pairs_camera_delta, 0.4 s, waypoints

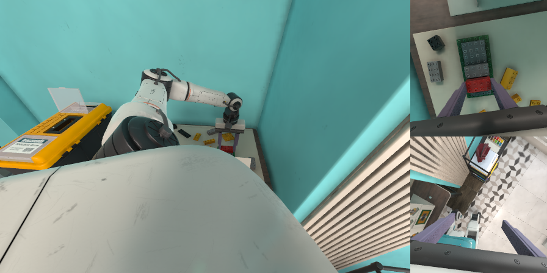R 303 237 9, 0 77 64, 29 61 -74, 128. L 111 59 774, 0 77 64, -99 -7 9, 62. Base. Head 73 40. Camera 607, 0 -77 -64

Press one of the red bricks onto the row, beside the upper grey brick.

R: position x=+0 y=+0 z=+0 | L: position x=-1 y=+7 z=+1 rotation rx=-0.5 ry=+0.0 rz=+0.0 grip=-10 | base forward=+0 left=+0 turn_left=+0.0
